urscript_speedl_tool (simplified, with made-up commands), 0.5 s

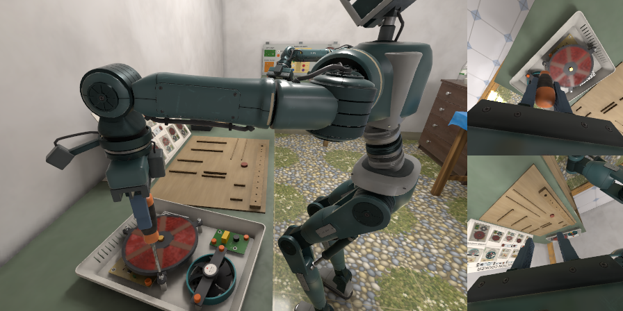R 176 253 1089, -41 70 -59, 83 1 -56, 46. L -154 276 309, 0 100 0, -24 -1 97, 29. Base. Camera 1275, 0 47 88, 100 1 0

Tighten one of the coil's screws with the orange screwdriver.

right: speedl(in_tool([0.000, 0.000, 0.000, 0.00, 0.00, 0.00]), a=5)
right: rq_move(147)
left: speedl(in_tool([0.001, -0.001, -0.001, 0.00, 0.00, -1.25]), a=5)
left: rq_move(218)
set_base([0.000, 0.000, 0.000])
